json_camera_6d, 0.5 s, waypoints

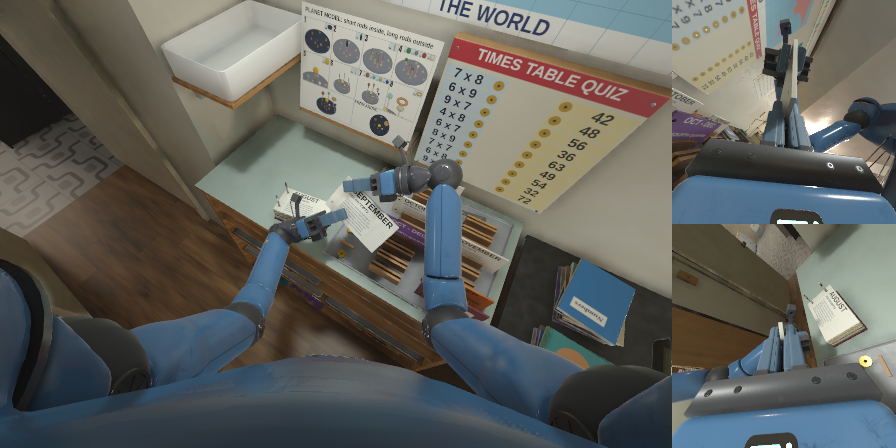R 34 -96 698, -90 3 44, 42 -25 87, 8. L 19 -27 725, 83 -28 -48, -42 25 -87, 8. Base. Camera 821, 0 -52 -85
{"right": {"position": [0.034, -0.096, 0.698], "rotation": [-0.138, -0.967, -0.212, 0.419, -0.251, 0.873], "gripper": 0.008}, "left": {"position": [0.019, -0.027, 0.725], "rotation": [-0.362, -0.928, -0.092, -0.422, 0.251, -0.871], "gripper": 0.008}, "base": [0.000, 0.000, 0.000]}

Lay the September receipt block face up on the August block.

{"right": {"position": [0.034, -0.096, 0.698], "rotation": [-0.139, -0.967, -0.211, 0.421, -0.251, 0.872], "gripper": 0.028}, "left": {"position": [0.019, -0.027, 0.725], "rotation": [-0.363, -0.927, -0.092, -0.422, 0.252, -0.871], "gripper": 0.000}, "base": [0.000, 0.000, 0.000]}
